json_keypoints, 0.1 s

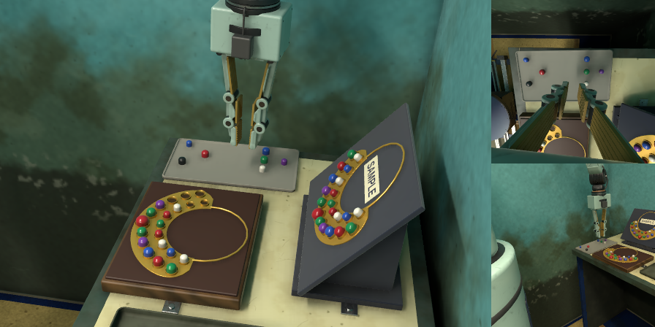R 808 459 85, -1 -2 -100, 99 -13 -1, 22. Camera 933 -467 639, -11 83 -55, 99 15 3
{"arm": {"points": [809.3, 460.9, 205.2, 786.6, 461.7, 85.5, 828.6, 456.3, 85.0]}}

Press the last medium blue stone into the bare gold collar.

{"arm": {"points": [829.8, 503.8, 192.2, 808.9, 506.4, 72.2, 850.9, 501.0, 72.3]}}
